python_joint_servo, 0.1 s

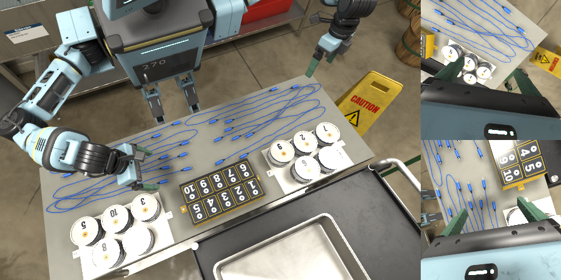R joints 106 50 -70 100 104 -80 145, 521 -182 156, 5 50 -87, 100 -10 0, 110. L joints 14 117 20 99 123 -88 35, 426 458 263, 6 -11 -99, -30 94 -13, 110. Torso joints 429. Base. Camera 825 -92 876, -41 15 -90, 37 93 -1
right.servo_j([1.849, 0.873, -1.214, 1.744, 1.822, -1.399, 2.531])
right.gripper.move(0.110)
left.servo_j([0.248, 2.042, 0.345, 1.723, 2.142, -1.541, 0.605])
left.gripper.move(0.110)
torso.move(0.429)
base.move(0.000, 0.000, 0.000)

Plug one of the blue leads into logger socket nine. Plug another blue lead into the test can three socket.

left.servo_j([0.350, 1.971, 0.235, 1.742, 2.155, -1.499, 0.745])
